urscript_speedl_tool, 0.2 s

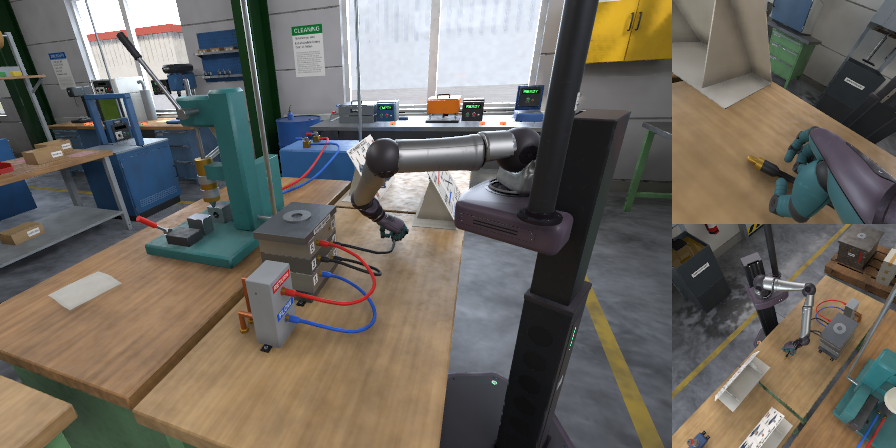R 186 642 1225, 4 96 27, 99 0 -16, 13, tips 17 27 107, 17 66 108, 6 44 74, -10 40 66, -21 39 60. Base. Camera 664, -3 42 91, 100 6 0

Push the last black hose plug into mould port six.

speedl(in_tool([-0.020, 0.004, 0.060, 0.04, -0.03, 0.02]), a=5)
rq_move(229)
set_thumb([0.000, 0.005, 0.000])
set_index([0.002, -0.021, 0.001])
set_middle([0.000, 0.000, 0.000])
set_ring([0.000, 0.000, 0.000])
set_little([0.000, 0.000, 0.000])
set_base([0.000, 0.000, 0.00])
